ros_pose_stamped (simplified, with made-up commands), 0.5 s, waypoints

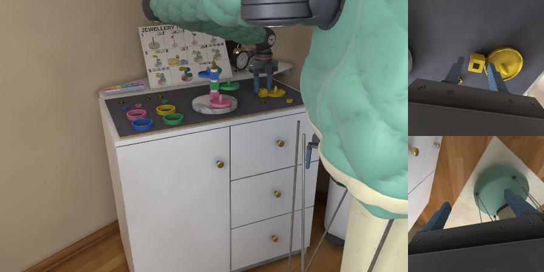R 441 -83 656, -14 10 -98, -56 -83 0, 110. L 821 43 841, 0 0 -100, 22 -97 0, 48. Camera -634 472 1329, 90 -11 -42, -13 -99 -3
right_pose: {position: {x: 0.4414, y: -0.0829, z: 0.6557}, orientation: {x: -0.952, y: 0.292, z: 0.084, w: 0.026}}
right_gripper: {position: 0.1100}
left_pose: {position: {x: 0.8213, y: 0.0428, z: 0.8409}, orientation: {x: -0.994, y: -0.113, z: 0.002, w: 0.001}}
left_gripper: {position: 0.0478}

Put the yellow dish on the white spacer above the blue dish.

right_pose: {position: {x: 0.4413, y: -0.0831, z: 0.6557}, orientation: {x: -0.953, y: 0.291, z: 0.084, w: 0.027}}
left_pose: {position: {x: 0.8212, y: 0.0427, z: 0.8333}, orientation: {x: -0.994, y: -0.113, z: -0.003, w: -0.001}}
left_gripper: {position: 0.0194}
